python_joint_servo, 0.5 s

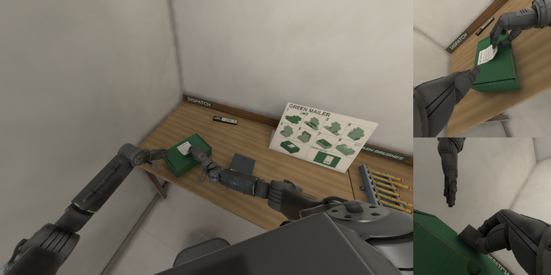R joints 24 24 -61 69 -114 -34 154, 580 -58 105, 76 37 -53, 49 21 85, 0, tips 13 35 104, 19 43 105, 5 43 105, -9 35 47, -18 35 43. L joints 35 30 -49 92 39 -67 11, 530 112 125, -12 8 -99, -84 53 14, 25, tips 47 -87 62, 23 -121 81, 4 -129 86, -15 -122 81, -34 -103 72. Torso joints 864. Base. Head -16 49. Camera 129 -22 731, 63 -18 -75, -28 -96 0
right.servo_j([0.420, 0.414, -1.071, 1.196, -1.987, -0.593, 2.687])
right.gripper.move(0.000)
right.move_thumb(0.013, 0.035, 0.104)
right.move_index(0.019, 0.043, 0.105)
right.move_middle(0.005, 0.043, 0.105)
right.move_ring(-0.009, 0.035, 0.047)
right.move_little(-0.018, 0.035, 0.043)
left.servo_j([0.608, 0.515, -0.851, 1.606, 0.677, -1.171, 0.195])
left.gripper.move(0.025)
left.move_thumb(0.047, -0.087, 0.062)
left.move_index(0.023, -0.121, 0.081)
left.move_middle(0.004, -0.129, 0.086)
left.move_ring(-0.015, -0.122, 0.081)
left.move_little(-0.034, -0.103, 0.072)
torso.move(0.864)
base.move(0.000, 0.000, 0.000)
head.move(-0.281, 0.849)

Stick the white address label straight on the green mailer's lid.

right.servo_j([0.451, 0.418, -1.114, 1.160, -2.016, -0.608, 2.763])
right.move_thumb(0.015, 0.045, 0.100)
right.move_index(0.018, 0.036, 0.102)
right.move_middle(0.005, 0.036, 0.101)
right.move_ring(-0.009, 0.034, 0.048)
left.servo_j([0.608, 0.516, -0.851, 1.608, 0.677, -1.171, 0.196])
left.move_thumb(0.048, -0.087, 0.063)
left.move_index(0.023, -0.121, 0.082)
left.move_middle(0.004, -0.128, 0.086)
left.move_ring(-0.015, -0.123, 0.081)
left.move_little(-0.034, -0.103, 0.071)
head.move(-0.284, 0.849)
